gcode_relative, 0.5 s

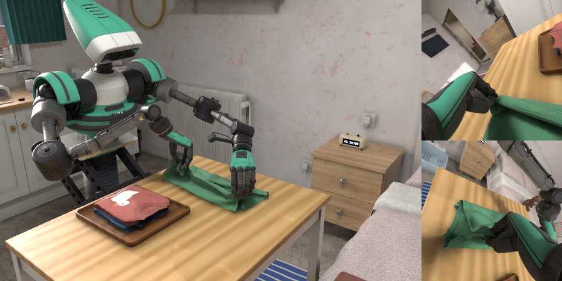R 454 16 76, 5 -11 -99, 50 86 -7, 0, tips 16 41 125, 22 54 127, 3 49 126, -13 47 121, -28 50 110. L 707 0 55, 17 -27 -95, -57 76 -32, 0, tips 11 -45 122, 22 -51 126, 4 -51 127, -13 -47 122, -28 -49 109. Base. Camera 1339 -851 604, -61 71 -33, 76 65 -2

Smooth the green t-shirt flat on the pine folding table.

T1 G91 G1 X1.0 Y12.0 Z-22.8 A-3.4 B-0.5 C0.0 S0.0
T2 G91 G1 X1.3 Y15.6 Z-19.1 A-2.5 B-1.4 C0.1 S0.0
